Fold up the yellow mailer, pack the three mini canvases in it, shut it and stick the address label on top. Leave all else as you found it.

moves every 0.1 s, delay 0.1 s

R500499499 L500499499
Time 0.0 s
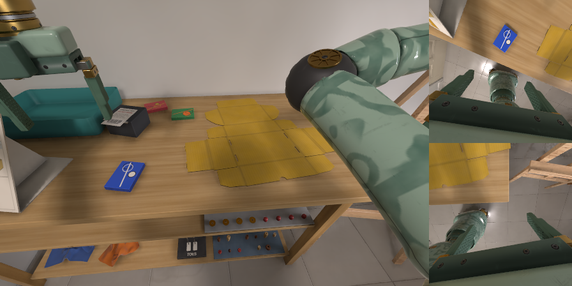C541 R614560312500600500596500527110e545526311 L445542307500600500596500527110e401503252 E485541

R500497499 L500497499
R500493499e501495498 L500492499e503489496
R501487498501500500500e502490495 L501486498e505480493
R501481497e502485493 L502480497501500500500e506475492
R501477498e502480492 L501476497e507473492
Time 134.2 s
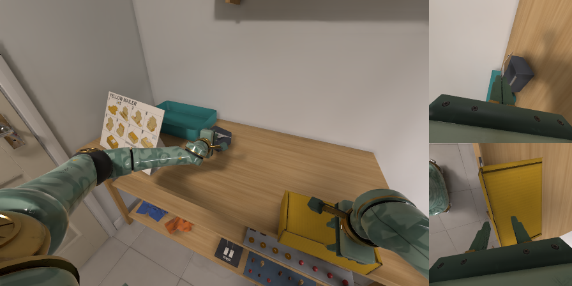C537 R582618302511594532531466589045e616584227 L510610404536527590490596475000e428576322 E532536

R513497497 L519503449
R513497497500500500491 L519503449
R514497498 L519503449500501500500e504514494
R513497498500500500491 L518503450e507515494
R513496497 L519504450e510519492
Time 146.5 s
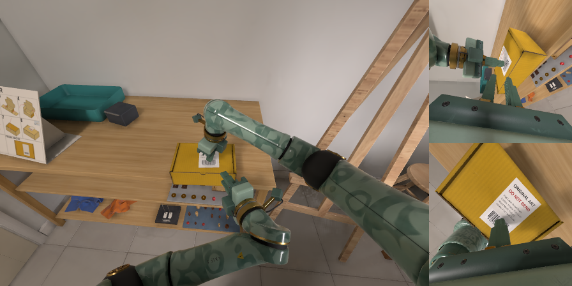C543 R499622351486598511552498585000e568578307 L514609326464527589510596474020e464605256 E489543

R500510497
R500507499
hold
R500505499
hold
L500500500500500500506
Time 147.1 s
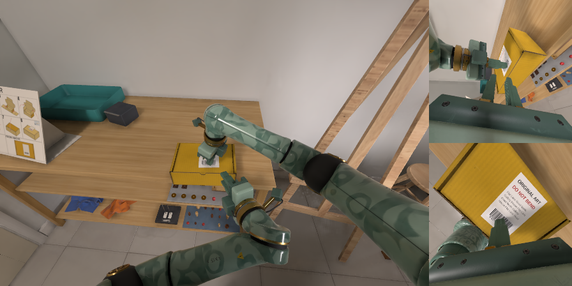C543 R499624351486598511552498586000e568579306 L514609326464527589510596475020e464605256 E489543

R501492499
R503474498499500500513 L500500500500500500507
R513464494
R526469488500500500513 L500499499500500500506
R534474486
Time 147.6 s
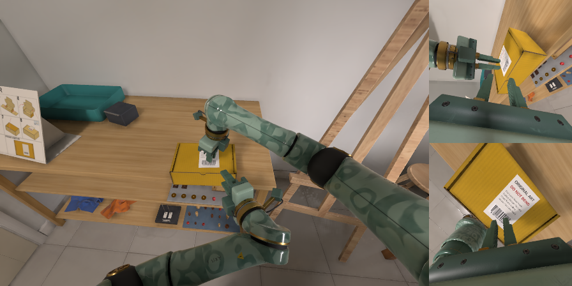C543 R504614348486598511552498585025e576574308 L514609326464527589510596474039e465605256 E489543

R536477485500500500512 L500499500500500500506
R537477484
R537477484499499499512 L500499499500500500506
R537477484499499499500
R537477484e535486489
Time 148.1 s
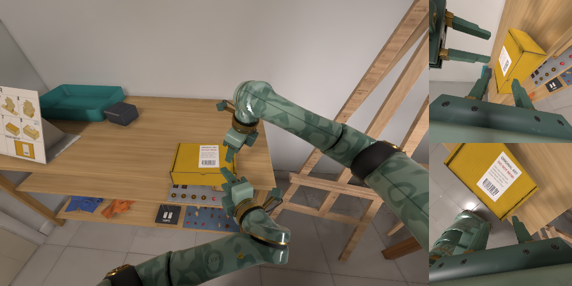C543 R523601341486598511551498586050e596566305 L514609326464528589510596474050e464605256 E489543

R525484489
R511493495
hold
hold
L500500500
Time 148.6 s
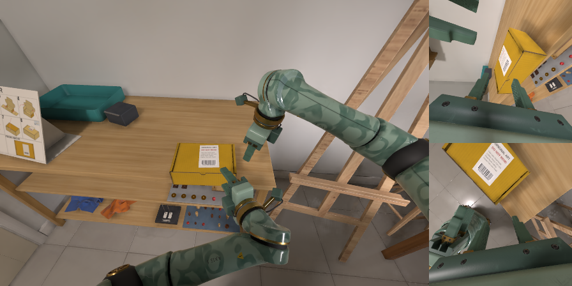C543 R532596337486599510551498586050e602564303 L514609326464528589510596474050e465605256 E489543

hold
hold
hold
hold
hold
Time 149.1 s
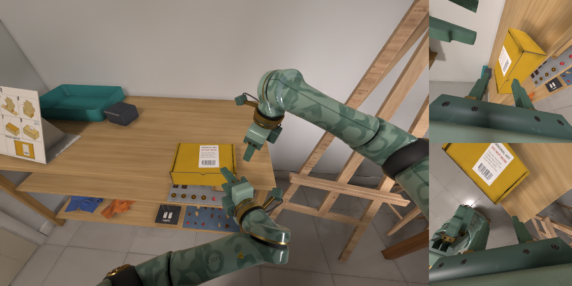C543 R532596337487599510551498586050e602564303 L514609326464528589510596474050e464605256 E489543

hold
hold
hold
